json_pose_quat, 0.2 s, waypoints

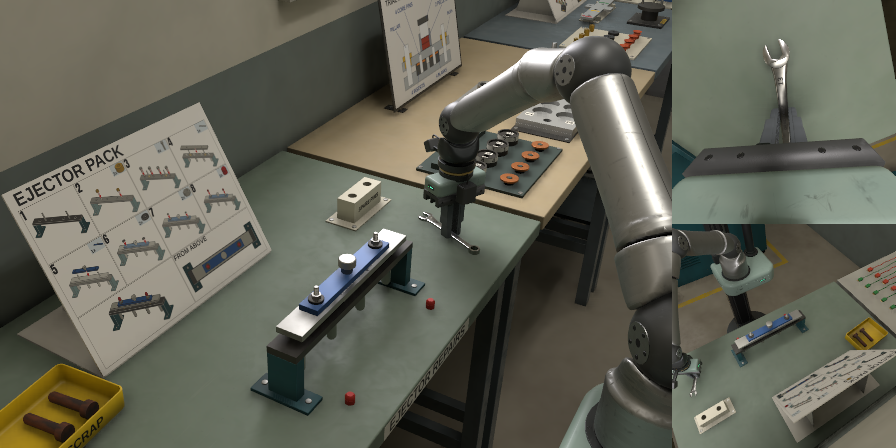R 499 -415 13, -1 0 -100, -47 -88 1, 12. Camera 11 841 795, 44 -74 -50, -86 -52 1
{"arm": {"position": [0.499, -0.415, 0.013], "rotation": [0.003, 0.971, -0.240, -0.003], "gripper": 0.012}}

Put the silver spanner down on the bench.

{"arm": {"rotation": [0.003, 0.971, -0.240, -0.002], "gripper": 0.030}}
